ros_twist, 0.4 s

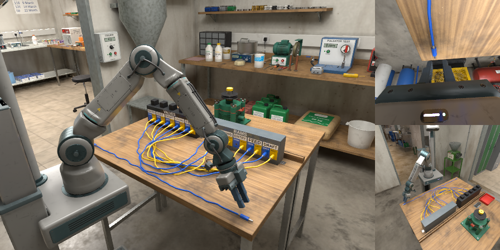R 406 -467 64, 8 -48 -87, 99 16 0, 22. Base. Camera -186 -860 664, 61 68 -41, 73 -68 -4

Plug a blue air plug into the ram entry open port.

twist: {linear: {x: -0.011, y: -0.014, z: -0.014}, angular: {x: -0.02, y: 0.01, z: -0.03}}
gripper: {position: 0.022}
cmd_vel: {linear: {x: 0.000, y: 0.000}, angular: {z: 0.000}}
